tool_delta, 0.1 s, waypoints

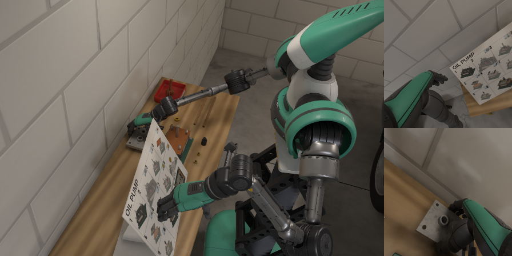R -97 1102 1138, 0 100 0, -96 0 27, 84, tips 16 -1 125, 21 98 125, 4 99 125, -13 99 122, -27 94 107. L 68 790 554, 0 100 0, 100 0 -9, 96, tips 15 12 123, 21 -106 124, 4 -106 125, -13 -107 122, -28 -104 102. Base. Camera 1132, 7 67 74, 99 -11 0

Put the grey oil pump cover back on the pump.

R501500495501499501485t501539496i500479501m501489500r500495500l500500500 L500501500500500500500 B500500500
